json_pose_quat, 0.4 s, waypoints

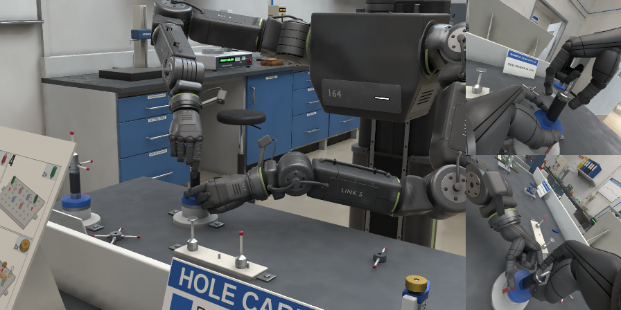R 502 -159 106, 0 0 -100, 71 70 0, 16, tips 13 19 105, 13 59 105, 5 37 62, -8 34 55, -18 32 50. L 499 -152 55, -11 -91 -41, -99 13 -2, 22, tips 18 -16 105, 17 -64 105, 5 -38 53, -8 -36 48, -18 -35 43. Base. Camera 1348 604 416, -76 -60 -24, -62 78 1
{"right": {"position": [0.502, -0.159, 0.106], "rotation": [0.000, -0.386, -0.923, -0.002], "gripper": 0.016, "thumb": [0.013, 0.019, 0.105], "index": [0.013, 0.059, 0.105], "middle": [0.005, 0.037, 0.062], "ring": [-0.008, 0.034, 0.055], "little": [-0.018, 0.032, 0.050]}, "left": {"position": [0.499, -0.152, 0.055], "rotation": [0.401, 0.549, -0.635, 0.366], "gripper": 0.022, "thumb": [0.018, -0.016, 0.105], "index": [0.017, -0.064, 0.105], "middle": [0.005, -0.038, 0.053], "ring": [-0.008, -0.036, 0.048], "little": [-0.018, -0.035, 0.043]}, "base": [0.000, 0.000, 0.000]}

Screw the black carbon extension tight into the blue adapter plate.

{"right": {"position": [0.504, -0.160, 0.109], "rotation": [0.001, -0.386, -0.923, -0.002], "gripper": 0.017, "little": [-0.018, 0.033, 0.049]}, "left": {"position": [0.498, -0.154, 0.044], "rotation": [0.403, 0.556, -0.635, 0.354], "gripper": 0.007, "thumb": [0.013, -0.023, 0.103], "index": [0.013, -0.057, 0.104], "middle": [0.005, -0.038, 0.054]}}
